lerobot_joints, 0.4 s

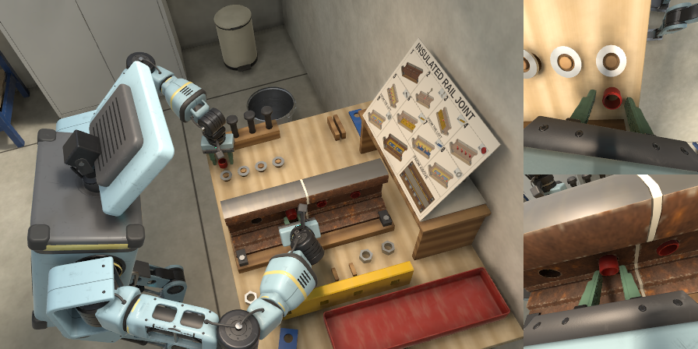R joints 107 32 -97 80 -44 44 -69, 574 -31 99, 0 81 -58, 100 0 0, 31. L joints 117 68 -111 121 -101 72 -49, 403 330 26, -1 0 -100, -97 24 1, 52. Torso joints 410. Base. Camera 452 -762 1316, 5 61 -79, 97 -23 -12
{"right_j1.pos": 107.1, "right_j2.pos": 32.4, "right_j3.pos": -96.8, "right_j4.pos": 80.0, "right_j5.pos": -44.5, "right_j6.pos": 43.6, "right_j7.pos": -69.2, "right_grip.pos": 29, "left_j1.pos": 116.9, "left_j2.pos": 68.3, "left_j3.pos": -111.3, "left_j4.pos": 121.3, "left_j5.pos": -100.5, "left_j6.pos": 72.5, "left_j7.pos": -49.1, "left_grip.pos": 47, "t1.pos": 410.3, "forward.pos": 0.0, "left.pos": 0.0, "turn_left.pos": 0.0}

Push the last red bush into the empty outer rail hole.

{"right_j1.pos": 107.1, "right_j2.pos": 32.3, "right_j3.pos": -96.8, "right_j4.pos": 80.0, "right_j5.pos": -44.5, "right_j6.pos": 43.6, "right_j7.pos": -69.2, "right_grip.pos": 16, "left_j1.pos": 117.0, "left_j2.pos": 68.2, "left_j3.pos": -111.3, "left_j4.pos": 121.2, "left_j5.pos": -100.5, "left_j6.pos": 72.5, "left_j7.pos": -49.2, "left_grip.pos": 16, "t1.pos": 410.3, "forward.pos": 0.2, "left.pos": 0.0, "turn_left.pos": 0.0}
